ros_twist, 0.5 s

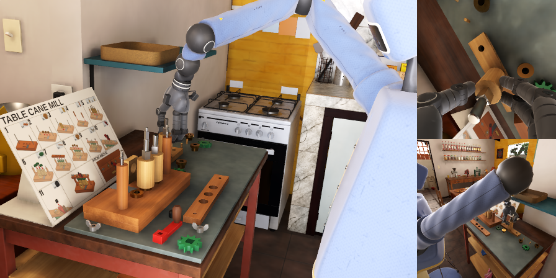R 789 -116 117, 30 -4 -95, -89 35 -29, 40, tips 0 -30 176, 15 31 177, -15 34 178. Base. Camera -29 1018 573, 47 -82 -32, -85 -52 6

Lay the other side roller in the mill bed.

twist: {linear: {x: -0.009, y: 0.133, z: 0.067}, angular: {x: 0.02, y: -0.07, z: -0.02}}
gripper: {position: 0.025}
thumb: {thumb_x: 0.000, thumb_y: 0.000, thumb_z: 0.000}
index: {index_x: 0.000, index_y: 0.000, index_z: 0.000}
middle: {middle_x: 0.000, middle_y: 0.000, middle_z: 0.000}
cmd_vel: {linear: {x: 0.000, y: 0.000}, angular: {z: 0.000}}
